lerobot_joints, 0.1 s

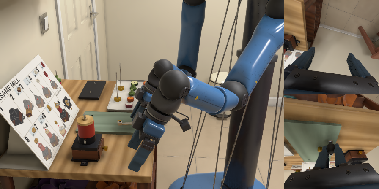R joints -30 7 115 -24 -101 44, 504 -74 925, 46 -19 -87, 39 92 0, 20. L joints 9 45 76 17 -98 -38, 739 262 1048, 41 -22 -88, 55 83 5, 94. Torso joints 675. Base. Camera 1151 876 1592, -52 -73 -44, -81 59 -1
{"right_j1.pos": -29.9, "right_j2.pos": 7.1, "right_j3.pos": 114.6, "right_j4.pos": -23.9, "right_j5.pos": -101.5, "right_j6.pos": 43.8, "right_grip.pos": 22, "left_j1.pos": 9.5, "left_j2.pos": 45.5, "left_j3.pos": 76.1, "left_j4.pos": 16.5, "left_j5.pos": -98.4, "left_j6.pos": -37.7, "left_grip.pos": 100, "t1.pos": 675.2, "forward.pos": 0.0, "left.pos": 0.0, "turn_left.pos": 0.0}

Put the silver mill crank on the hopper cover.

{"right_j1.pos": -25.4, "right_j2.pos": 9.2, "right_j3.pos": 119.7, "right_j4.pos": -17.1, "right_j5.pos": -102.2, "right_j6.pos": 27.0, "right_grip.pos": 1, "left_j1.pos": 9.4, "left_j2.pos": 45.5, "left_j3.pos": 76.0, "left_j4.pos": 16.5, "left_j5.pos": -98.3, "left_j6.pos": -37.7, "left_grip.pos": 100, "t1.pos": 675.2, "forward.pos": -0.1, "left.pos": 0.0, "turn_left.pos": 0.0}
